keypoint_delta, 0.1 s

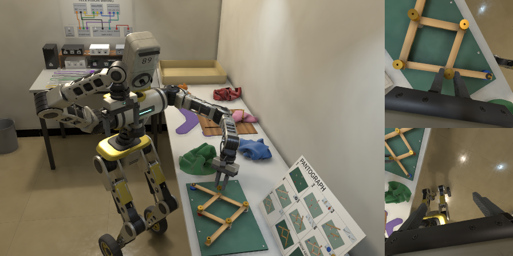R -223 578 964, 0 100 0, -70 0 -71, 110. L 166 917 1058, -17 96 -24, -83 0 56, 24. Base. Camera 999, 2 51 86, 100 -5 0

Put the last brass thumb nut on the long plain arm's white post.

L500506500519500487481500513 B500500500
